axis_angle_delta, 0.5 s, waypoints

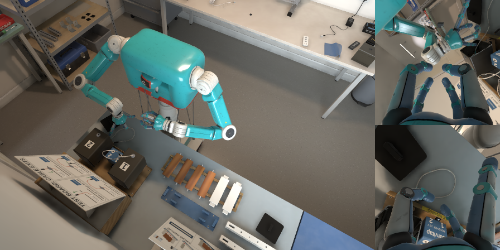R 319 -123 96, 1 -1 -100, 22 98 -1, 19, tips 0 -17 111, 94 0 110, 0 16 111, -95 0 110. L 289 52 284, 15 -99 -7, -19 4 -98, 29, tips 0 21 123, 22 0 123, 0 -21 123, -22 0 123. Base. Camera 773 596 1337, -46 -26 -85, -51 86 2

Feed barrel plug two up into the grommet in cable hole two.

right position: 2.2 2.9 -2.6; rotation: 0.00 -0.01 -1.00 32.4; gripper: 2.0; thumb: 0.0 0.0 0.0; index: 0.3 0.0 -0.2; middle: 0.0 0.1 0.0; ring: -0.2 0.0 -0.2
left position: 0.0 0.0 0.0; gripper: 3.0; thumb: 0.0 0.0 0.0; index: 0.0 0.0 0.0; middle: 0.0 -0.1 0.0; ring: -0.1 0.0 0.0
